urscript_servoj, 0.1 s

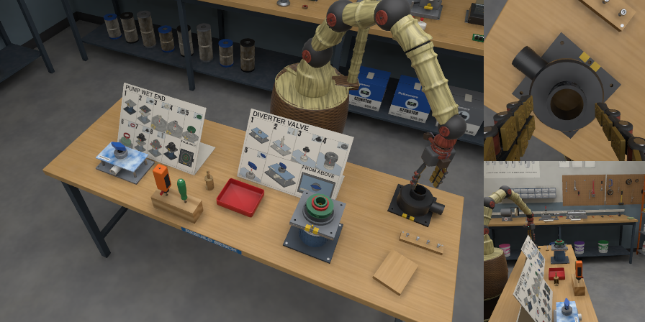R joints -36 26 29 77 0 47 22, 551 382 139, 0 0 -100, 25 -97 0, 75. Torso joints 248. Base. Camera 1516 -243 1259, -69 -4 -72, -4 100 -2
servoj([-0.6330, 0.4603, 0.5113, 1.3471, -0.0012, 0.8138, 0.3765])
rq_move(110)
set_torso([0.248])
set_base([0.000, 0.000, 0.0000])

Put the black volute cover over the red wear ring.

servoj([-0.6302, 0.4651, 0.5167, 1.3483, 0.0001, 0.8027, 0.3735])
set_base([0.000, 0.000, 0.0001])
